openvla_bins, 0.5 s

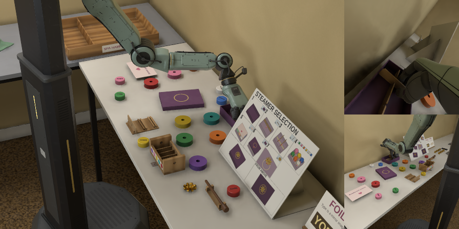R 290 29 2413, 4 87 49, 39 44 -81, 2, tips 20 44 148, 31 65 150, 8 66 150, -13 51 67. Base. Camera 1390, 0 -83 -55

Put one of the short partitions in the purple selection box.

128 128 128 128 128 128 38 128 124 129 128 134 128 128 133 128 128 127 136 128 128 128
